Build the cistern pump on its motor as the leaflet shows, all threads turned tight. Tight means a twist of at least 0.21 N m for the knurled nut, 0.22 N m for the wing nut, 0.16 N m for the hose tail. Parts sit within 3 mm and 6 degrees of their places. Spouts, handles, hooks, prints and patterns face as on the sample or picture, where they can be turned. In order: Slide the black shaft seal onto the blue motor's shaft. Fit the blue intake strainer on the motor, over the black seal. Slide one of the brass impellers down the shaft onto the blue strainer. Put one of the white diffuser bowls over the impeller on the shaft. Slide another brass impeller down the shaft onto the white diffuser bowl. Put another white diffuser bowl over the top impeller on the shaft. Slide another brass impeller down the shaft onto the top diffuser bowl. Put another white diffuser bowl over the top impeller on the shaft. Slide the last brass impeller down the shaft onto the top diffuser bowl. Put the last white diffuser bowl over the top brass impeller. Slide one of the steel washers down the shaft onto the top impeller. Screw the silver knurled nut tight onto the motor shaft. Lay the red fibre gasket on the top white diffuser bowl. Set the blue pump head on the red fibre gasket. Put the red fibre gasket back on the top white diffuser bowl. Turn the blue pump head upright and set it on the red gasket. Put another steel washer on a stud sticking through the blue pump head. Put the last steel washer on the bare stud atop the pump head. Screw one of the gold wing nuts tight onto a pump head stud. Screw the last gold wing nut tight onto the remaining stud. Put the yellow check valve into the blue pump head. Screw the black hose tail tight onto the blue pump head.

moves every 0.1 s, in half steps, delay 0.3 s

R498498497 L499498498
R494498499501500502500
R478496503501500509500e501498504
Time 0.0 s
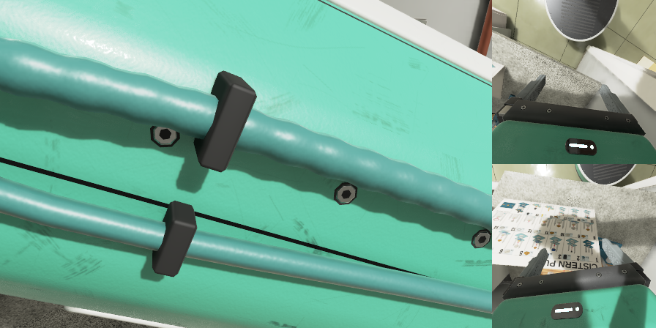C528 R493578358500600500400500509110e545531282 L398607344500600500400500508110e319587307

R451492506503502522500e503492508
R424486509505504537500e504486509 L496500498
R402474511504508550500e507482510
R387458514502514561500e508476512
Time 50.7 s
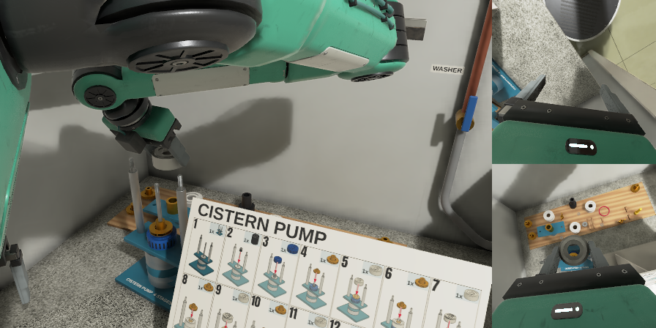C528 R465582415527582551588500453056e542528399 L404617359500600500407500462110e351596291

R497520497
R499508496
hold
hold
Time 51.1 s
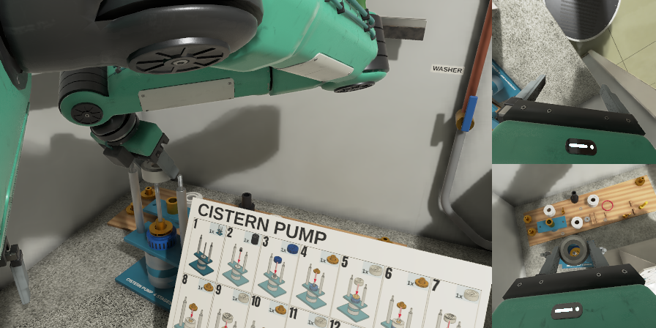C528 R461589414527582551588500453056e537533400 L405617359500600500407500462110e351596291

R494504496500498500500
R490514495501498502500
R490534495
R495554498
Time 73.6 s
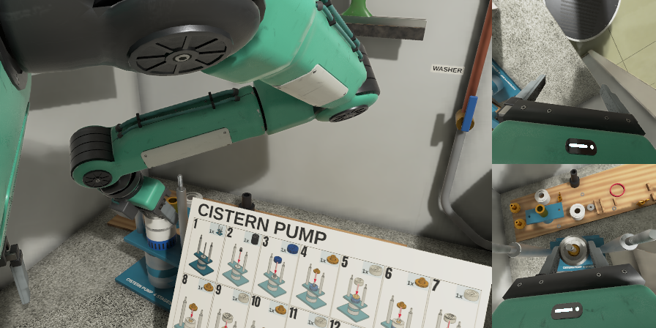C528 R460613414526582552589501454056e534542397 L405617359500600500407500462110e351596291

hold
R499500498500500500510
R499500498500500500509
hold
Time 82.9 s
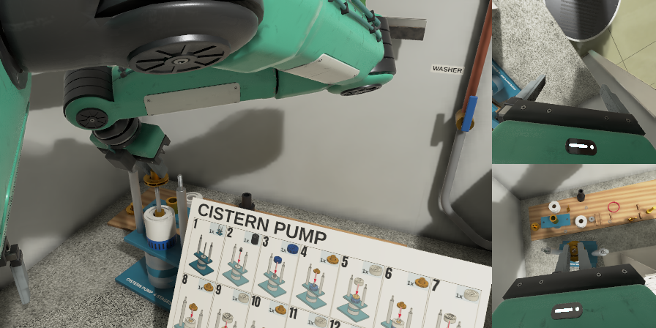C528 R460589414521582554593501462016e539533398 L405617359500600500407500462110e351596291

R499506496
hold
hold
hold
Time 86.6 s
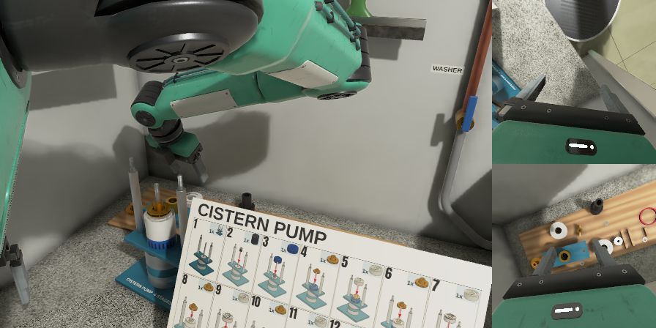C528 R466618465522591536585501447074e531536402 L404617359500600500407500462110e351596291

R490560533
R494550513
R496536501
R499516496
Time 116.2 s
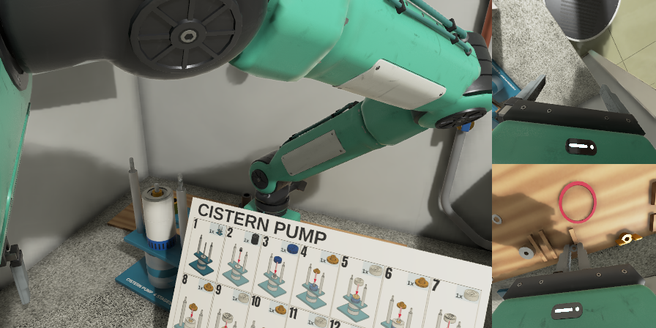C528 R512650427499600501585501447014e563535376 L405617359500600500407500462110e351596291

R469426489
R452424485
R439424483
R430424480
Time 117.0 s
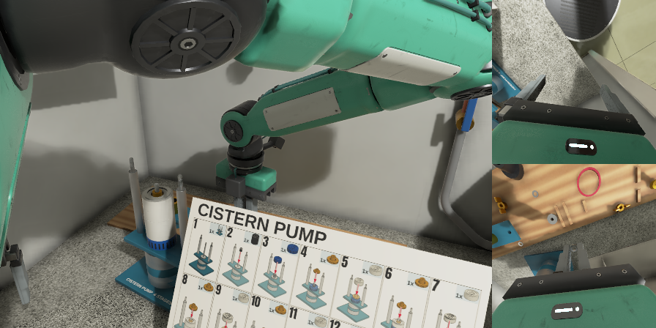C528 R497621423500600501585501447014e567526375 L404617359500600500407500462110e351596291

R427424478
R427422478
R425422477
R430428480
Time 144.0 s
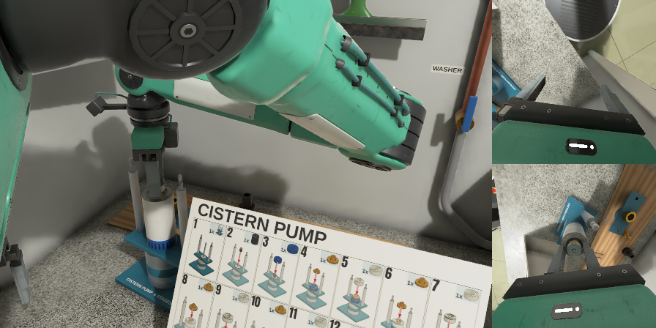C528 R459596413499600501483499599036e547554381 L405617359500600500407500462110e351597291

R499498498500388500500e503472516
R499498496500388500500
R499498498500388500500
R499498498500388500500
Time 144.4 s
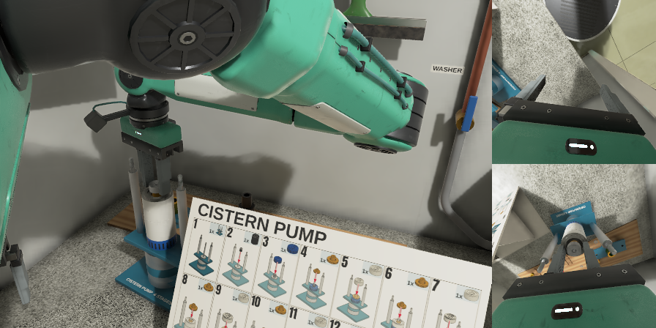C528 R459596413499600500417499555036e548549383 L405617359500600500407500462110e351597291

R499498498500388500500
R499498496500388500500
R499498496500388500500
R499496496500388500500
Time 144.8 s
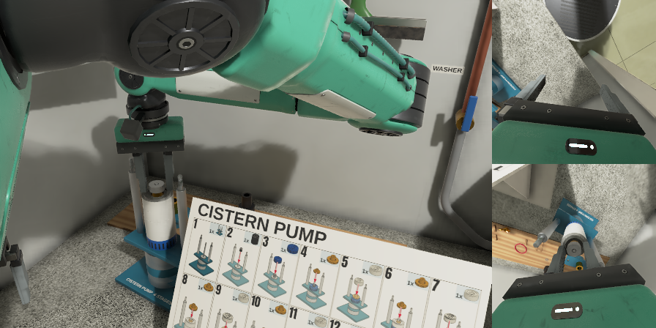C528 R459597413500600501403500476036e549543386 L405617359500600500407500462110e351596291

R499498498500388500500
R499498498500388500500e500478513
R499498496500390500500
R499496496500390500500
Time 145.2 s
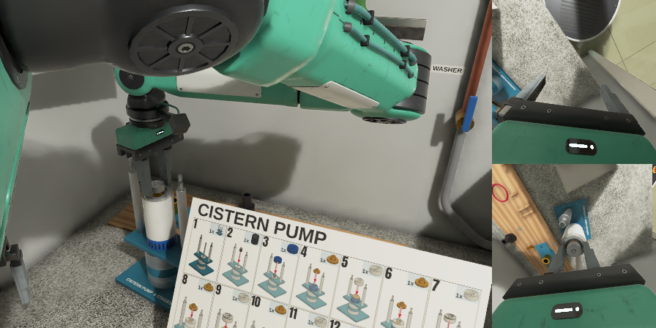C528 R459596412500600501451500413036e549540388 L405617359500600500407500462110e351596291

R499498498500388500500
R499498498500388500500
R499498498500388500500
R499498496500388500500
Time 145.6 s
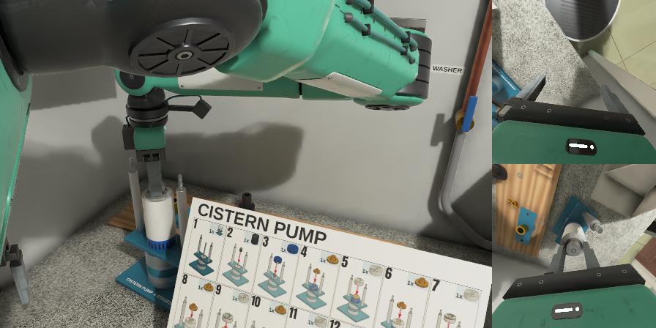C528 R459597412500600501540501408036e550535390 L404617359500600500407500462110e351597291

R497496499500388500500
R499498496500388500500e499482509
R499498498500388500500
R499498496500388500500
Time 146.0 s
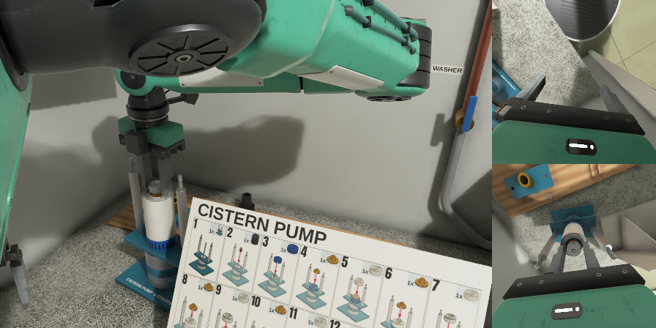C528 R459597412500600500590501457036e550533391 L405617359500600500407500462110e351597291

R499498496500388500500
R499498498501388502500
R499498498501392502500
R499498498500412500500
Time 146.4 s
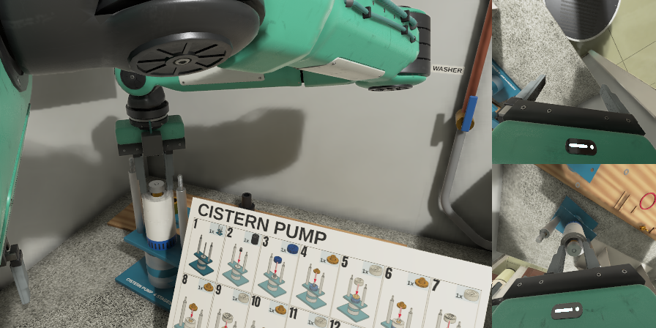C528 R459597412500600500593500537036e550530392 L405617359500600500407500462110e351597291

R499496496500436500500
R499496496500464500500
R499498496
hold
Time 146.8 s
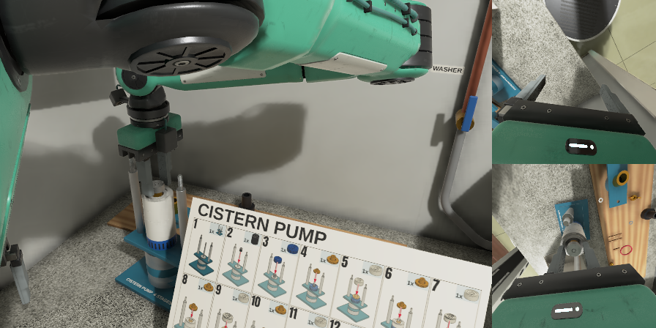C528 R459597413499600500546500589036e550528393 L405617359500600500407500462110e351597291

R499498498500502500464
R499498498
hold
hold
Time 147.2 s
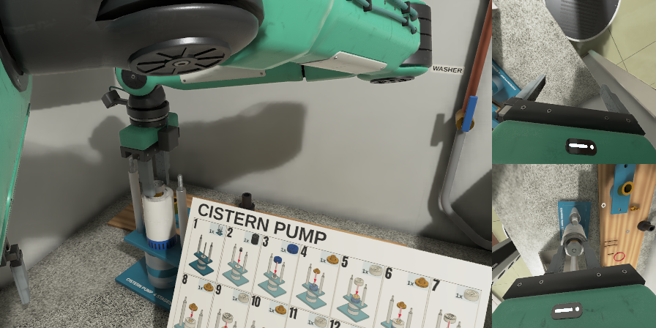C528 R459597412499600500537500593036e550527393 L405617359500600500407500462110e351597291

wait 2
R499498496502544499500
R499498496500590500500e497506499
R499498496500610500500
R499498496500612500500
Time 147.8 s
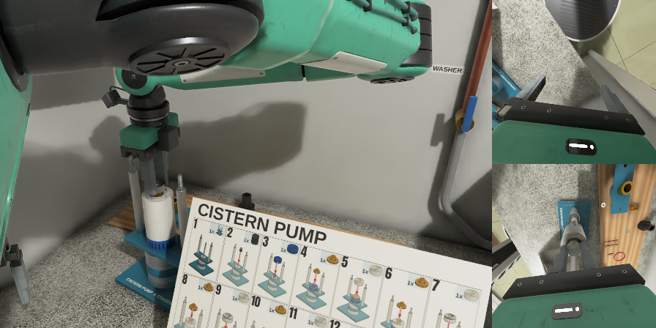C528 R459597412499600500540500591026e550527393 L405617359500600500407500462110e351597291

R499498496500612500500
R499498496500612500500
R499498496500612500500
R499498496500612500500
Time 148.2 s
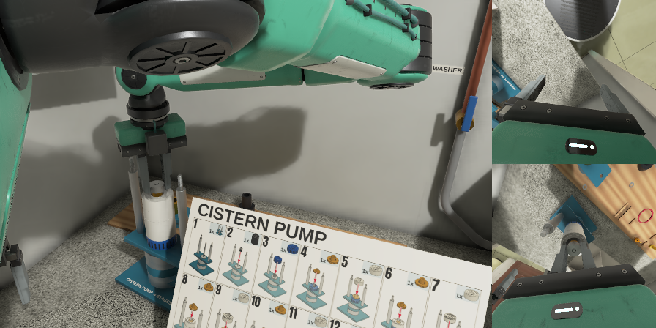C528 R459597412499600501594501535026e550529392 L404617359500600500407500462110e351597291

R499498496500612500500e497508499
R499498496500612500500
R499500496500612500500
R499500496500612500500
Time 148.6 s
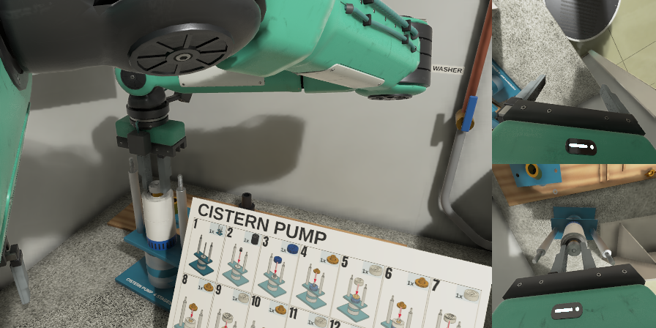C528 R459597412499600501589501455026e550532391 L404617359500600500407500462110e351597291

R499500496500612500500
R499500496500612500500
R499500496500610500500
R499500496500612500500
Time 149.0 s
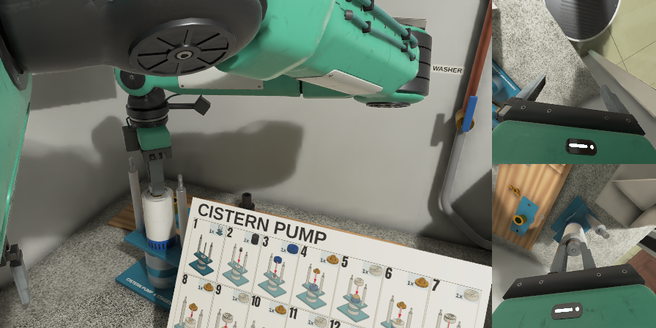C528 R459597413499600501528501404026e550535390 L405617359500600500407500462110e351597291

R499500496500612500500
R499500496500612500500e498514494
R499500496500612500500
R499500496500612500500
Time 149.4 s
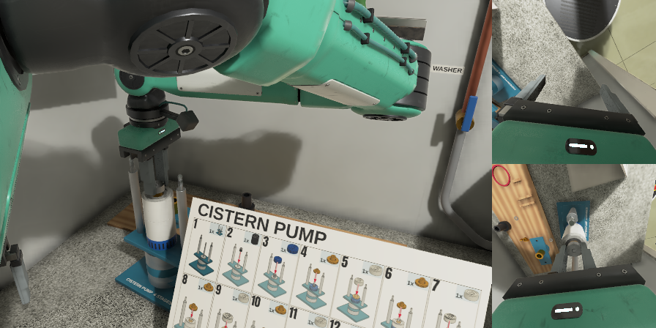C528 R459597413500600501449501414026e549539388 L405617359500600500407500462110e351597291

R499500496500612500500
R499500496500612500500
R499500496500612500500
R499500496500612500500e495518491
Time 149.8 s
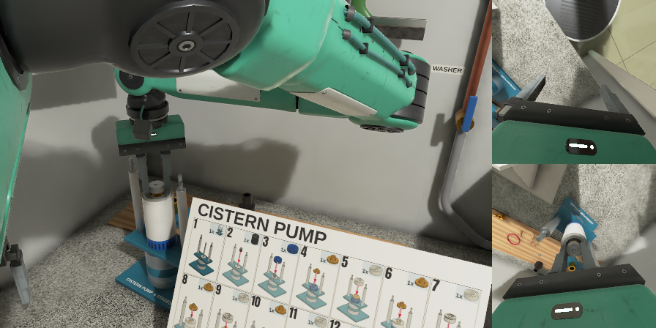C528 R459597413500600501402500479026e549542387 L405617359500600500407500462110e351597291

R499500496500610500500
R499500496500610500500
R499500496500612500500
R499500496500608500500
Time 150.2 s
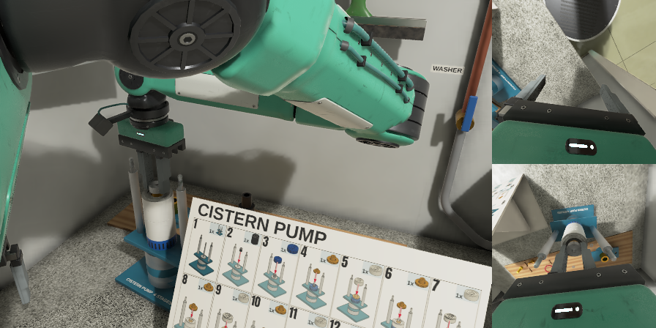C528 R459597413499600501418499557026e548547384 L405617359500600500407500462110e351596291

R499500496500590500500
R499500496500566500500
R499500496500534500500
R499500496500512500500
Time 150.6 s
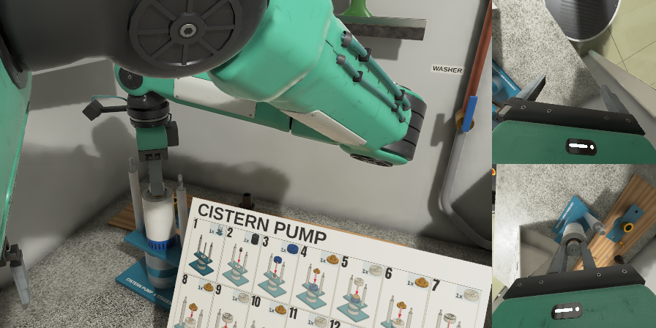C528 R459597413499600501483499598026e547552381 L404617359500600500407500462110e351596291

hold
hold
R499500496500498500510
R499500496500498500509
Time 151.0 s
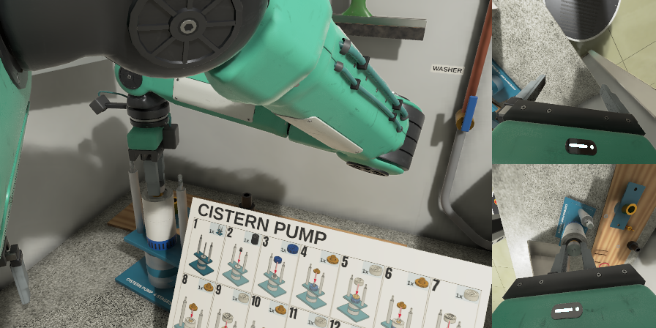C528 R459597413499600501505499600026e546555380 L405617359500600500407500462110e351596291

hold
hold
R499496498500492500500
R499496498500454500500e505482513
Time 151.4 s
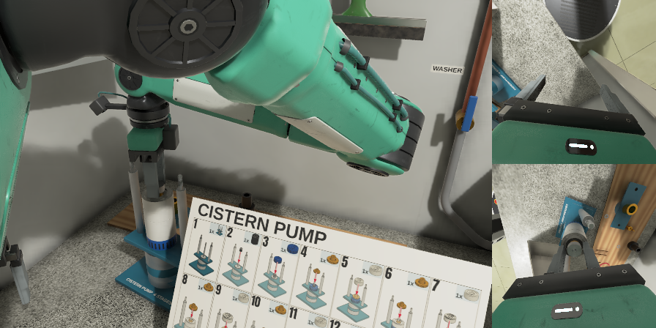C528 R459597413499600501505499600035e546555380 L405617359500600500407500462110e351596291

R499498498500414500500
R499498498500394500500
R499498496500390500500
R499496498500388500500
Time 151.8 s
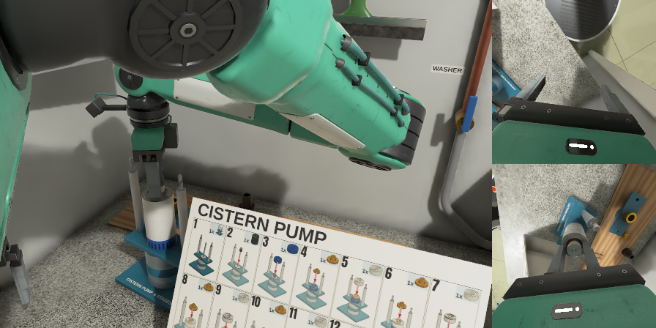C528 R459597413499600501482499598035e546554381 L405617359500600500407500462110e351596291

R497496497500388500500
R497498497501388502500
R499498498501388502500e505472513
R501498497500388500500
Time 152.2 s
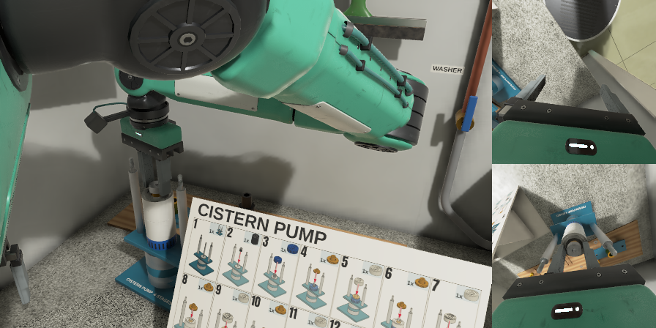C528 R459597413500600500411499546035e548547384 L405617359500600500407500462110e351597291

R499498498500388500500
R499498496500388500500
R499498496500388500500
R499498498500388500500
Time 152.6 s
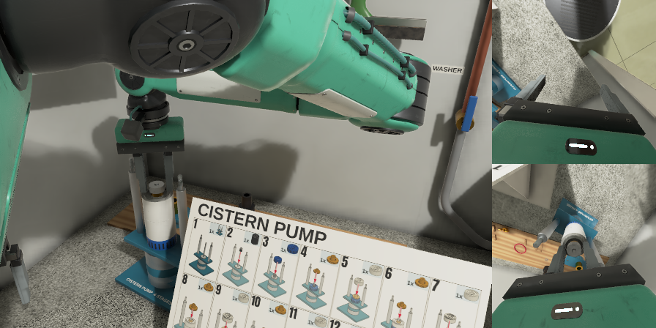C528 R459597413499600500403499476035e549543386 L405617359500600500407500462110e351597291

R499498498500388500500
R499498498500388500500
R499496496500388500500e499480511
R499498496500388500500
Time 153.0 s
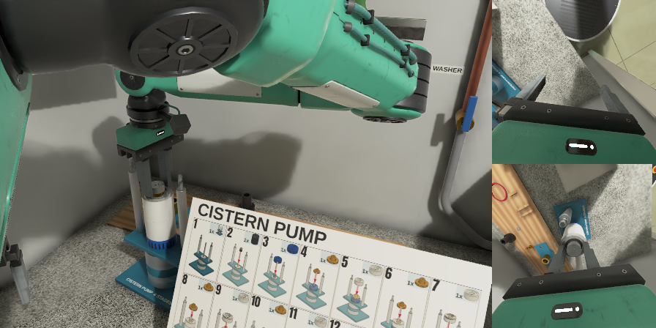C528 R459597413499600500451500413035e549540388 L405617359500600500407500462110e351597291

R499498498502388499500
R499498498502390499500
R499496498500388500500
R499498496500388500500
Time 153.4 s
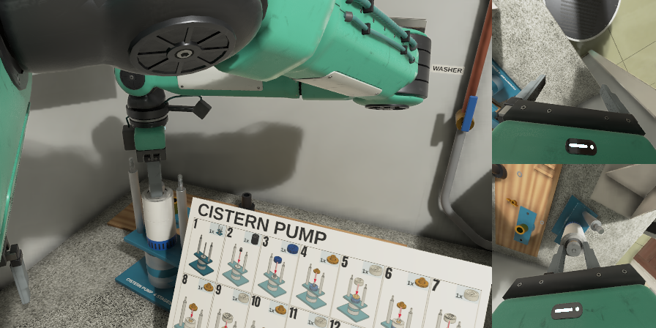C528 R459597412500600500531500405035e549536390 L405617359500600500407500462110e351596291

R497498499500388500500
R499498496500388500500
R499496496500388500500e499480509
R499498496500388500500
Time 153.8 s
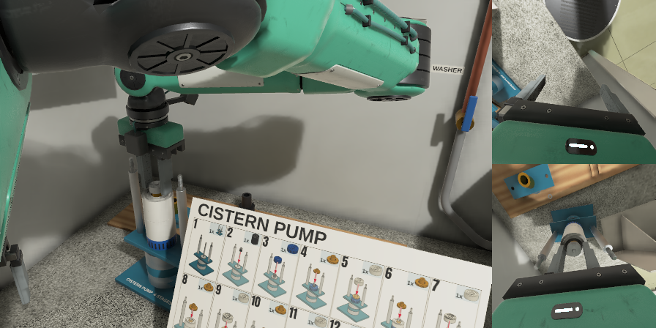C528 R459597412500600501591501458035e550533391 L405617359500600500407500462110e351596291

R499498498500388500500
R499498498500388500500
R499498498500394500500
R499498496500412500500
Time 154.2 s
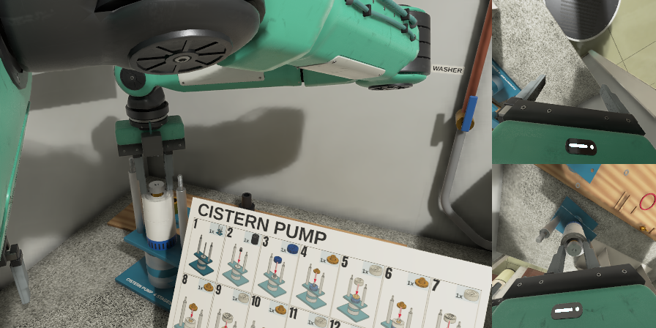C528 R459597412500600501593500538035e549529392 L405617359500600500407500462110e351596291

R499498498500436500500
R499498496500464500500
hold
hold
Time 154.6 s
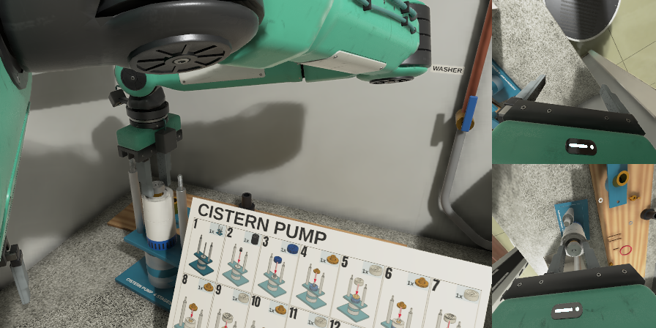C528 R459597412499600501542500591035e549527393 L405617359500600500407500462110e351596291

R499498498500500500465
hold
hold
hold
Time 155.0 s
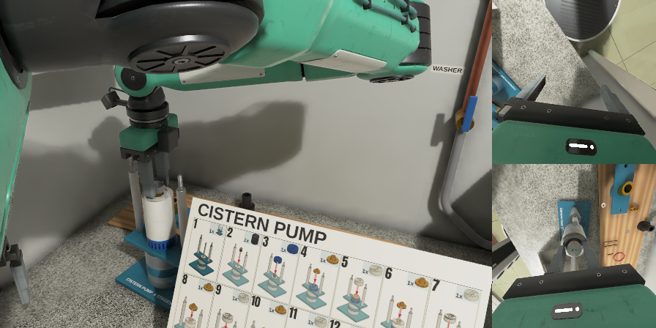C528 R459597412499600501537500593035e549527393 L405617359500600500407500462110e351596291

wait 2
R499498496500546500500
R499498496500592500500
R499498496500610500500e499508498
R499498496500612500500
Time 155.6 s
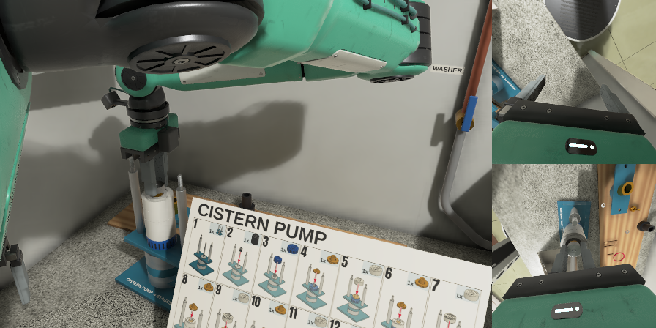C528 R459597412499600501540500592026e549527393 L405617359500600500407500462110e351596291

R499498496500614500500
R499498496500612500500
R499498496500612500500
R499498496500612500500
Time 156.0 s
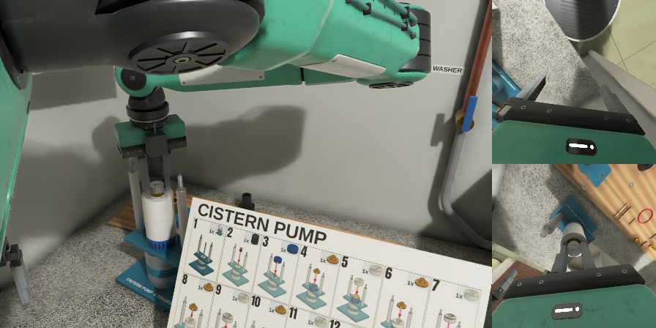C528 R459597412500600501594500535026e550529393 L404617359500600500407500462110e351596291

R499498496500612500500
R499498496500612500500
R499498496500612500500e497512497
R499498496500612500500
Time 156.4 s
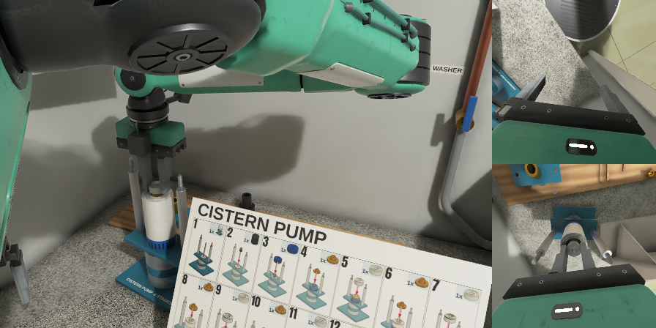C528 R459597412500600501585501447026e550533391 L404617359500600500407500462110e351596291

R499498496500612500500
R499498496500612500500
R499498496500612500500
R499498496500612500500
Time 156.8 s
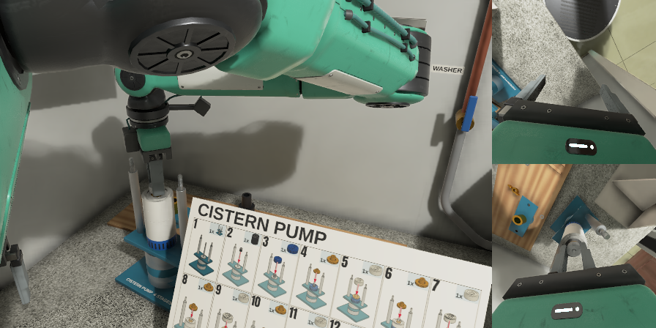C528 R459597413499600500528501404026e550535390 L405617359500600500407500462110e351596291

R499498496500612500500e496514495
R499498496500612500500
R499498496500612500500
R499498496500610500500
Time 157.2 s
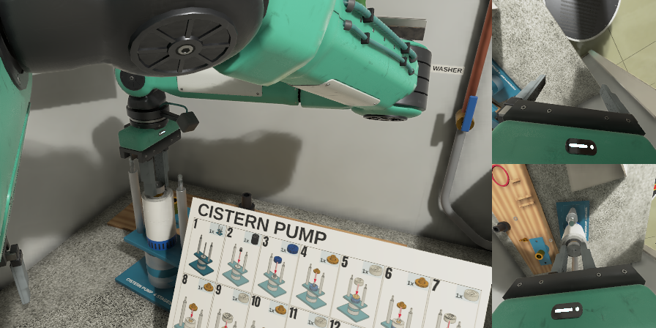C528 R459597413499600500449500414026e549539388 L405617359500600500407500462110e351596291

R499498496500610500500
R499498496499612498500
R499498496499612498500e494518494
R499498498500612500500
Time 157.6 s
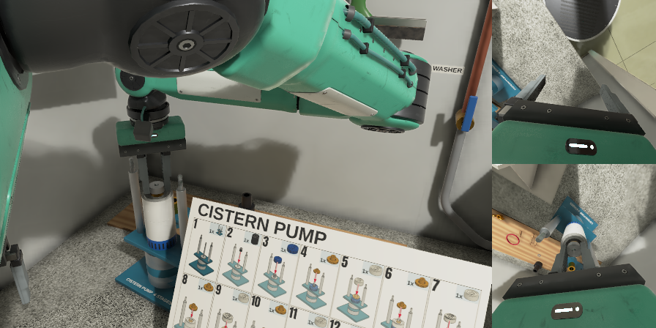C528 R459597413499600501402499479026e549542386 L405617359500600500407500462110e351596291

R499498498500612500500
R499498498500612500500
R499498498500614500500
R499498498501610497500
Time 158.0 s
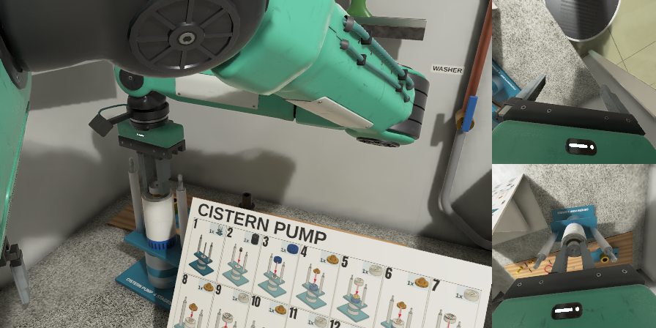C528 R459597413499600500418499557025e548547384 L404617359500600500407500462110e351596291

R499500496501592497500e491520492
R499500496500570500500
R499500496500540500500
hold
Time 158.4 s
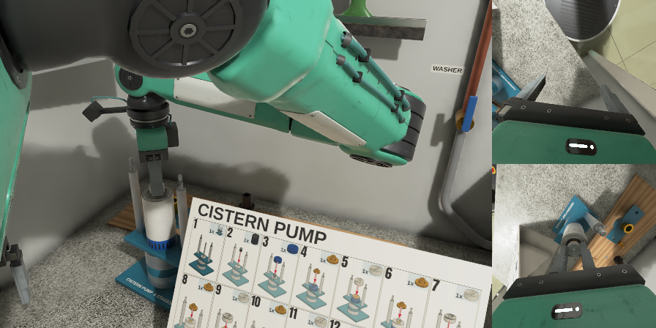C528 R459597413499600501487499599026e546553381 L405617359500600500407500462110e351596291

hold
R499498496500504500510
R501498496500504500509
hold
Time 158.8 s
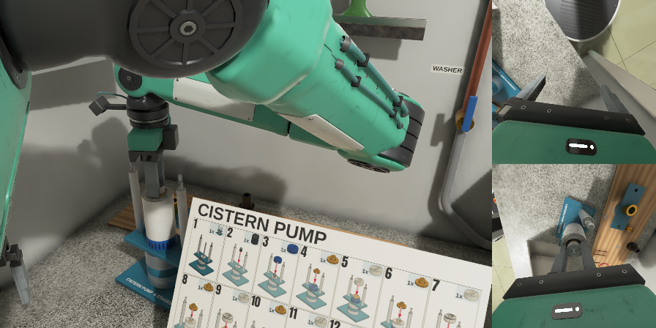C528 R459597413499600501504499600026e546554380 L405617359500600500407500462110e351596291

R499498498
R497498499500492500500
R497498499500458500500
R499498498500422500500
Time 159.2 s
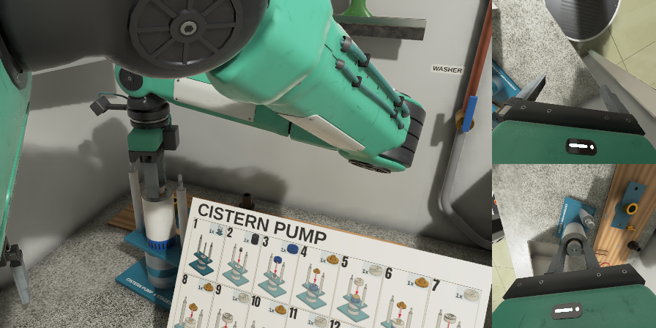C528 R459597412499600501506499600035e546554380 L405617359500600500407500462110e351596291

R499496498500404500500
R499498496500400500500
R497498499500398500500
R497498499500398500500
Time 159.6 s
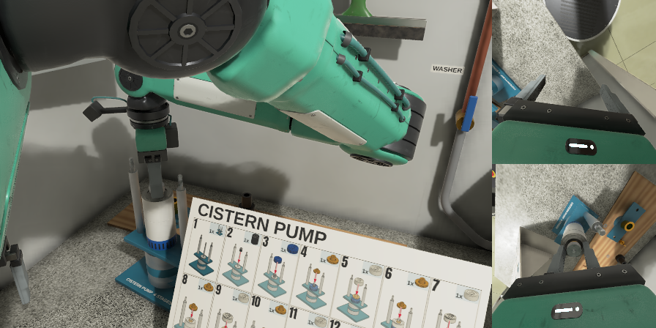C528 R459597413499600500468499595035e547552381 L405617359500600500407500462110e351596291

R497496499501398502500e505474515
R499498496500398500500
R501496496500400500500
R499496496500400500500
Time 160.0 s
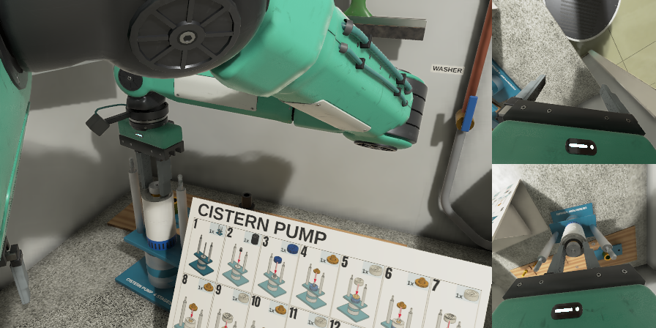C528 R459597413499600500412499548035e548548384 L405617359500600500407500462110e351596291

R499498498500400500500
R497498499500398500500
R499498498500398500500
R499498498500398500500
